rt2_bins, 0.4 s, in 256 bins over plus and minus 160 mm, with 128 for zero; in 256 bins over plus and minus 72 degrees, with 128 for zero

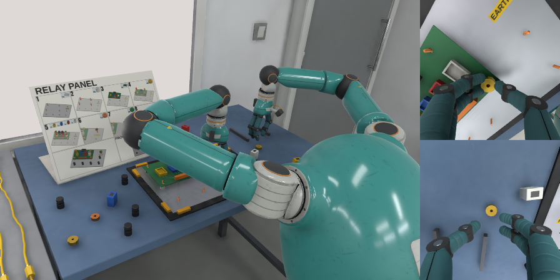R 512 -156 63, 1 0 -100, -18 98 0, 30, tips 0 -24 146, 12 23 147, -12 23 147. L 444 119 45, 0 0 -100, -79 -62 0, 14, tips 0 15 145, 12 -15 146, -12 -16 146. Base. Camera -303 712 623, 70 -54 -46, -58 -81 8

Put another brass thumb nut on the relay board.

0 128 128 128 128 128 128 193 128 128 128 128 128 128 128 128 128 128 130 128 128 128 43 255 128 122 125 128 132 126 128 132 126 128 128 128
